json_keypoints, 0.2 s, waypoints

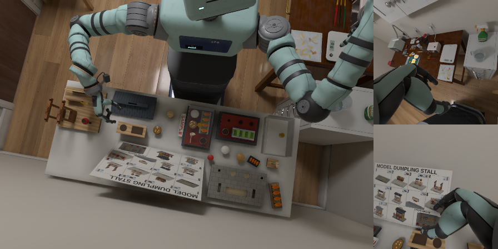R 389 -312 246, 17 64 -74, 97 -26 0, 26, tips 13 12 104, 12 66 105, 5 36 62. L 113 429 475, 24 -19 -95, 76 -58 30, 28, tips 13 -12 104, 13 -67 105, 5 -37 63. Base. Camera 528 -23 1184, -14 -1 -99, -11 99 0
{"right": {"points": [368.4, -389.1, 335.4, 366.7, -305.8, 246.0, 411.3, -317.7, 246.0], "thumb": [12.8, 12.3, 104.3], "index": [12.4, 65.9, 105.5], "middle": [5.3, 36.2, 62.2]}, "left": {"points": [83.5, 451.2, 588.9, 130.6, 415.1, 481.9, 94.5, 442.7, 467.3], "thumb": [12.7, -11.5, 104.3], "index": [13.1, -66.8, 105.0], "middle": [5.4, -36.9, 62.6]}, "base": [0.0, 0.0, 0.000]}

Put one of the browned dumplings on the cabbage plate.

{"right": {"points": [369.1, -389.6, 335.1, 366.9, -306.3, 245.7, 411.8, -317.8, 245.9], "thumb": [12.7, 12.1, 104.3], "index": [12.4, 65.8, 105.5], "middle": [5.3, 36.2, 62.3]}, "left": {"points": [97.2, 458.3, 590.0, 132.8, 417.3, 480.3, 93.5, 442.1, 468.7], "thumb": [12.9, -11.0, 104.5], "index": [13.2, -67.5, 105.3], "middle": [5.4, -37.0, 62.6]}, "base": [0.0, 0.6, 0.000]}
